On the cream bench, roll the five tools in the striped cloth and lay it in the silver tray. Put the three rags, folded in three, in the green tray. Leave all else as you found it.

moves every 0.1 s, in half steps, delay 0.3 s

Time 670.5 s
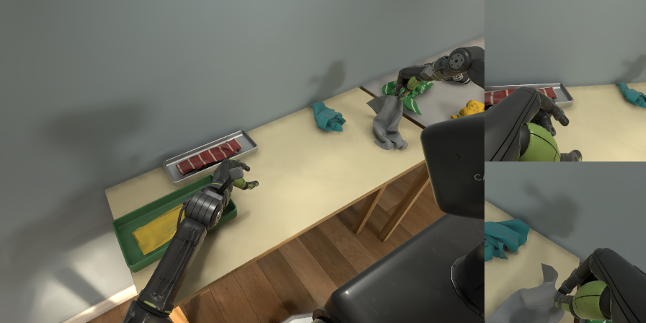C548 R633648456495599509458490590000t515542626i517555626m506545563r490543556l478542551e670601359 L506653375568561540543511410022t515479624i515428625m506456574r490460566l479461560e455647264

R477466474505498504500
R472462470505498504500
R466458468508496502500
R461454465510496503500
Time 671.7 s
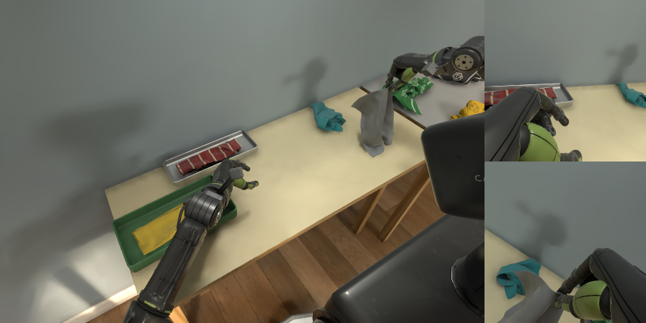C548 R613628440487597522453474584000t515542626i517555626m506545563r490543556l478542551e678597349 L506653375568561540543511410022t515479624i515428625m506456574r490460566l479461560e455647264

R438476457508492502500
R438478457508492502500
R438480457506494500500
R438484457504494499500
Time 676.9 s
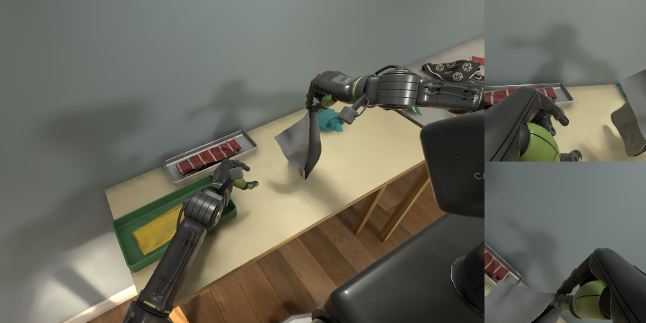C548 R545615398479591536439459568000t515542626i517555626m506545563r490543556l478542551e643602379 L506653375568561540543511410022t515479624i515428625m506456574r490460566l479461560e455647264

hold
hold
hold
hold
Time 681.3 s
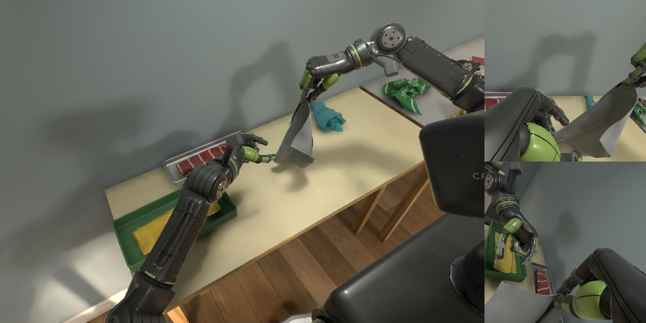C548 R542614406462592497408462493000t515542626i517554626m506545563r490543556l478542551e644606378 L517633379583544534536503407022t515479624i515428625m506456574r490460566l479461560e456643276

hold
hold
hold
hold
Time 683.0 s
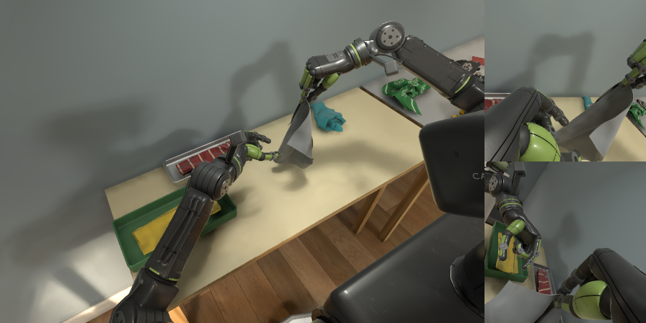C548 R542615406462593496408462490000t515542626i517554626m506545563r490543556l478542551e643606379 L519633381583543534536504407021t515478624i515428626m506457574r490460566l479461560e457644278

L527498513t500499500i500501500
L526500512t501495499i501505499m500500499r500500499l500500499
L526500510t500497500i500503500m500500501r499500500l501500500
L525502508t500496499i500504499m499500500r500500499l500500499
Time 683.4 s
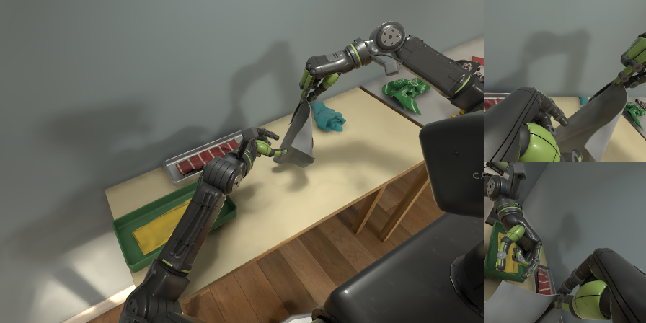C548 R542615406462593496408462490000t515542626i517554626m506545563r490543556l478542551e643606379 L525633385583543534536504407021t515478624i515429626m506457574r490460566l479461560e461645283

L522502505t500501500i500499500m500500501r500500501l500500501
L516502503t500497499i500504499m500500499r500500499l500500499
L508502500t500502501i500498501m500500501r500500501l500500501
L504500499t500497500i500502500m500500499r500500499l500500499
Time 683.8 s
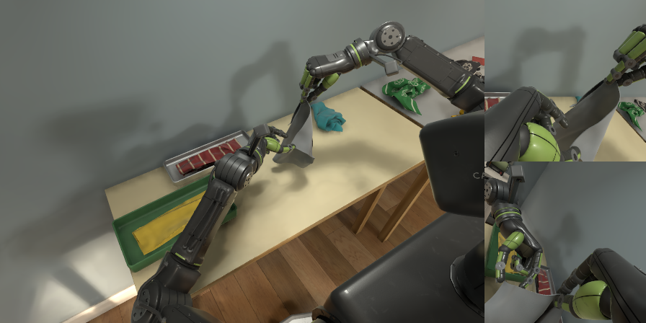C548 R542615406462593496408462490000t515542626i517554626m506545563r490543556l478542551e643606379 L531633388583543534536504407015t515474624i515432625m506457574r490460566l479461559e465647287

Lt501493499i501507499m500500497r500500497l500499498
Lt500501500i499500500m500499500r500500501l501500500
Lm500500502r500500501
Lt499505501i499495501m500500502
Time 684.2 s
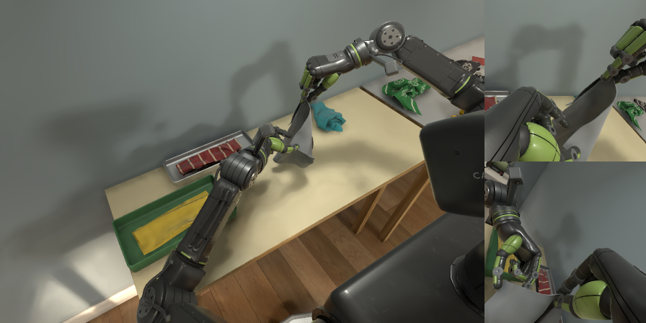C548 R542615406462593496408462490000t515542626i517554626m506545563r490543556l478542551e643606379 L533634388583543534536504407014t515473624i516433625m506457574r490460565l478461559e467648288

Lt500497500i500504500m500500501l500500501
Lt500495500
Lt500495500i500506500
Lt500496500i501505500
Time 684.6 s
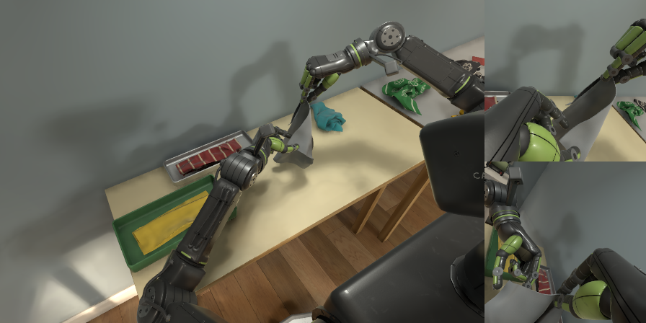C548 R542615406462593496408462490000t515542626i517554626m506545563r490543556l478542551e643606379 L533634388583543534536504407015t515475624i515432625m506457574r490460566l479461559e467648288

Lt500497500i501505500
Lt500496500i501505500
Lt500496500i500505500
Lt500496500i500505500
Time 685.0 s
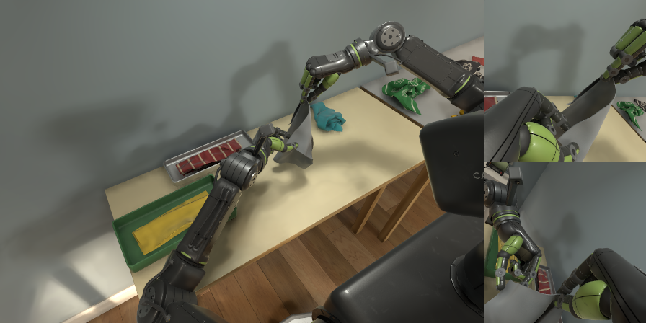C548 R542615406462593496408462490000t515542626i517554626m506545563r490543556l478542551e643606379 L533634388583543534536504407006t515469624i516439626m506456574r490460566l479461560e467648288

Lt500496500i501505500
Lt500496500i501505500
Lt500496500i501505499
Lt499495500i500506499
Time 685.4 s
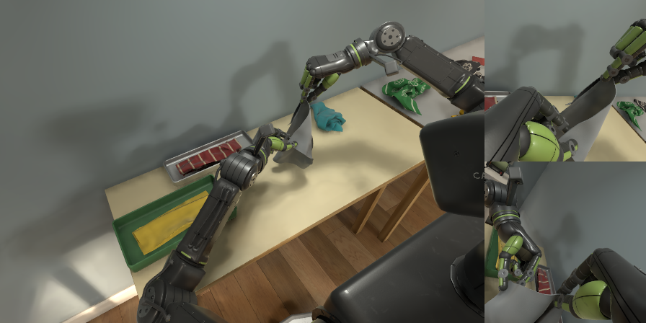C548 R542615406462593496408462490000t515542626i517554626m506545563r490543556l478542551e643606379 L533634388583543534536504407000t515464624i516445626m506456574r490460566l479461560e467648288

Lt500494500
Lt500493499i501506498
Lt501494498i501505499
Lt501489496i501509497m500500498r500500499l500500498
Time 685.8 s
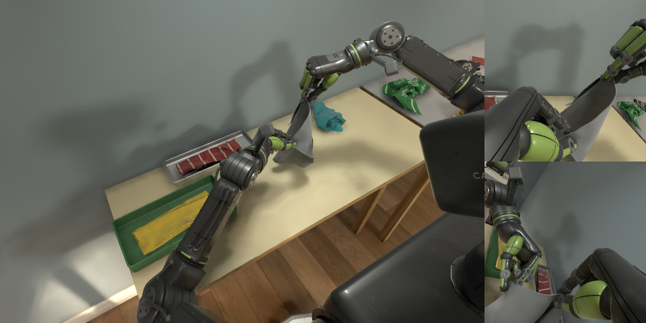C548 R542615406462593496408462490000t515542626i517554626m506545563r490543556l478542551e643606379 L533634388583543534536504407000t515462625i517447626m506456574r490460566l479461560e467648288

Lt501485495i502513495m500500497r500500497l501500497
Lm500500497
Lm500500497r500500497l501499497
Lm500500497r500500497
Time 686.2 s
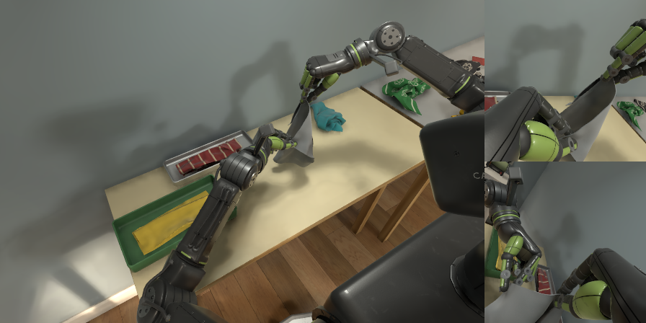C548 R542615406462593496408462490000t515542626i517554626m506545563r490543556l478542551e643606379 L533634388583543534536504407000t515463625i516448626m506456573r490460565l479461559e467648288

Lm500500497l500500498
Lm500500497r500500497l500500498
Lm500500497l500500498
Lm500500497r500499497l500499498
Lm500500497l500499498
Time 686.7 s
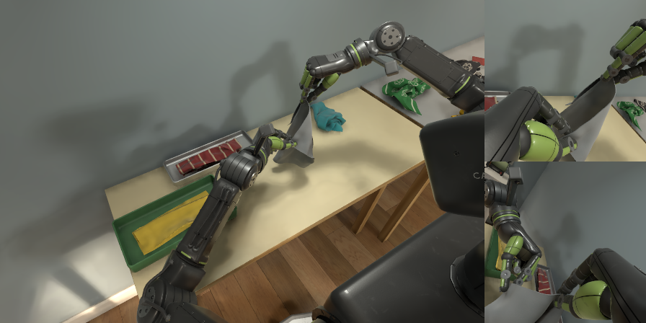C548 R542615406462593496408462490000t515542626i517554626m506545563r490543556l478542551e643606379 L533634388583543534536504407000t514462625i517448626m506456568r490460561l479460555e467648288

Lm500500497r500499498
Lm500499498r500499499l500499499
Ll500499499
Lm500499499r499499499
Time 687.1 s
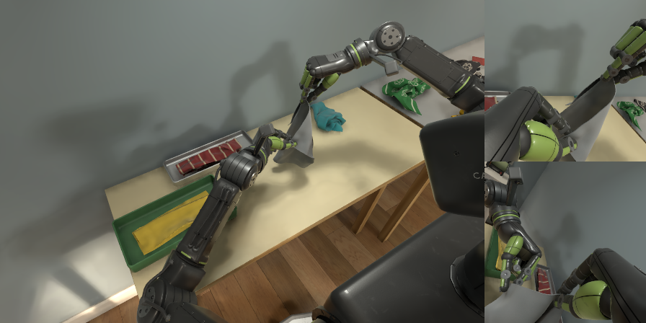C548 R542615406462593496408462490000t515542626i517554626m506545563r490543556l478542551e643606379 L533634388583543534536504407000t514462625i517448626m506456565r490459558l479459552e467648288

Lr499499499
Lr500499499
Lr500499499
hold
R501498498500502500500 L499496496
R501500496497504501500 L497492495499498502500r500499500
R503502497497508501500 L494488494499496504500
R505504497495510503500 L492484493499496504500
R508508496495512503500 L492482491498494506500
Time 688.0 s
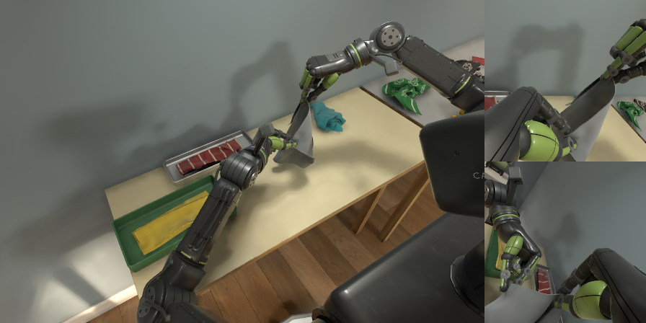C548 R542615406462593497408462491000t515542626i517554626m506545563r490543556l478542551e643606379 L533634388583543534536504407000t514462625i517448626m506455563r490457556l478458551e467648288

R508508496494516505500 L493480489498492508500
R508510496492518504500 L493476489497492510500
R508510496492518504500 L490476491497492510500
R506510495492518504500 L490476491498492508500
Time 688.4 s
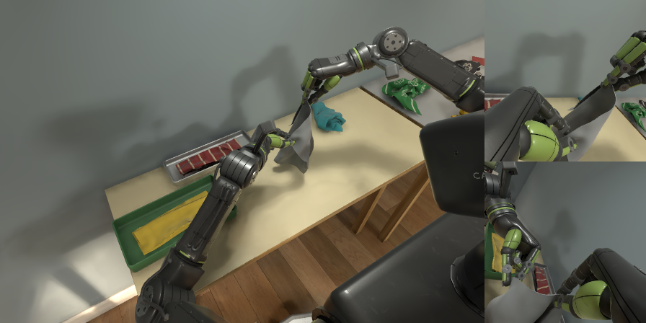C548 R543616406460592496408460499000t515542626i517554626m506545563r490543556l478542551e647607377 L531631387581546537540504408000t514462625i517448626m506455563r490457556l478458551e466647289

R506510494492518504500 L492476491498492508500
R504508493492518504500 L494476494500492508500
R504506493494518505500 L495478494500490508500
R502508492492516504500 L495478494499490510500e497478518
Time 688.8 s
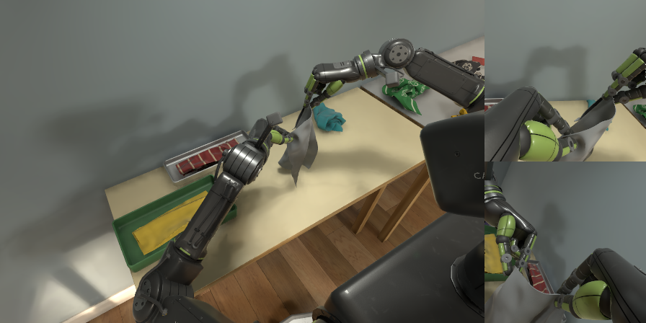C548 R545619406457590497410458514000t515542626i517554626m506545563r490543556l478542551e652607374 L529627386575552540545504411000t514462625i517448626m506455563r490457556l478458551e465644291

R502508492492516504500 L498476493499492510500
R502508492492516504500 L497476495500492508500
R501506490490516505500 L498478493500492508500
R499506489488514505500 L498478493500490508500
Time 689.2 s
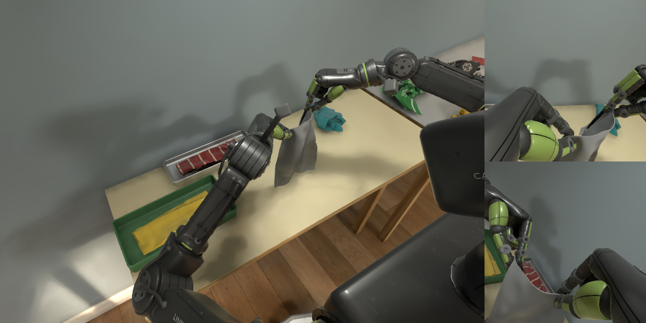C548 R546621405453588497415456528000t515542626i517554626m506545563r490543556l478542551e656607371 L528622385568558545551507414000t514462625i516448626m506455563r490457556l478458551e465640295

R499506489488514505500 L497478495500490508500
R497508489488514505500 L497478495501492509500
R495506488486514504500 L499478496501492509500
R495506488484512505500 L499478496501490509500
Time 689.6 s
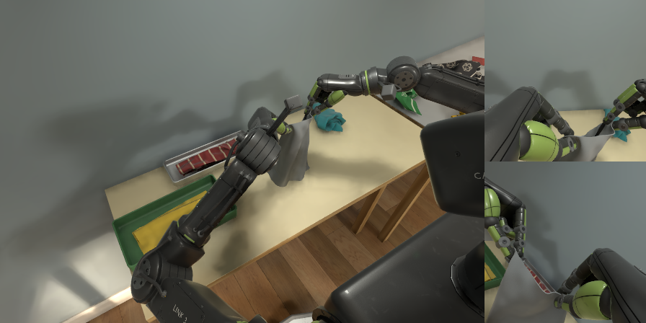C548 R546623403450586496420455541000t515542626i517554626m506545563r490543556l478542551e659606369 L527618384561562549556510418000t514462625i516448626m506455563r490457556l478458551e465636298

R495506488486512506500 L499478496501490509500
R495504488486510504500 L501480496501492509500
R495502488488508505500 L501482496500494506500
R495502490491508503500 L499486496501494504500
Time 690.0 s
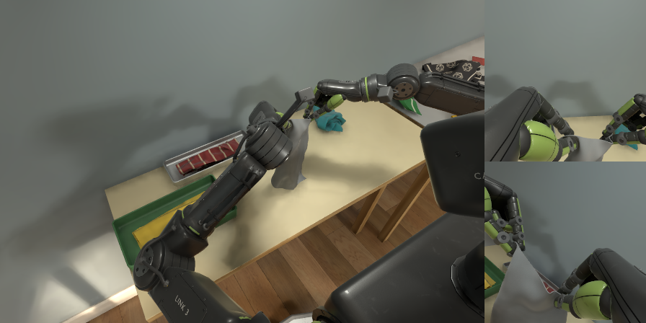C548 R546625401446584492427458553000t515542626i517554626m506545563r490543556l478542551e661606368 L527614384553565553561514422000t514462625i516448626m506455563r490457556l478458551e466632302

R496502492493506502500 L499490496501496504500
R496500492 L501492496501498503500
Re497492501
R499496497500500500500
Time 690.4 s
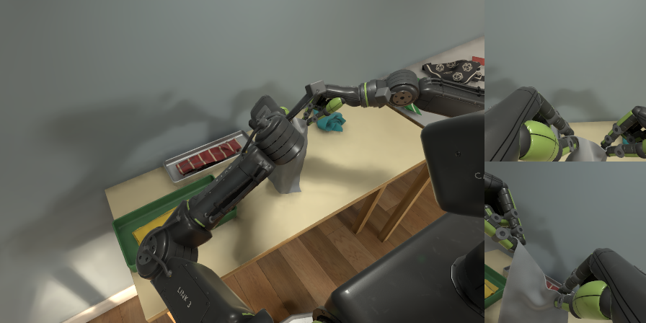C548 R545626399442581488432461562000t515542626i517554626m506545563r490543556l478542551e661607367 L527611384547568557564517426000t514462625i516448626m506455563r490457556l478458551e468629306

hold
hold
hold
hold
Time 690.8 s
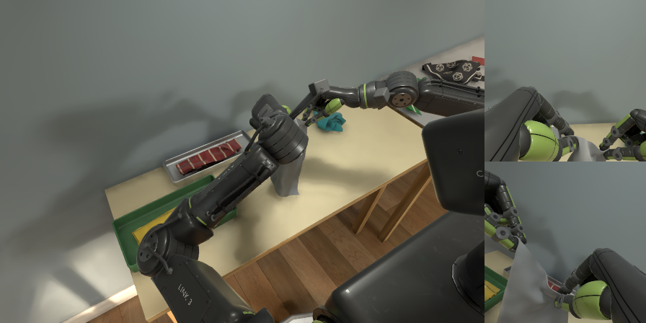C548 R544626398442580487433461563000t515542626i517554626m506545563r490543556l478542551e661606367 L527610384546568557565519426000t514462625i516448626m506455563r490457556l478458551e468628306

hold
hold
hold
hold
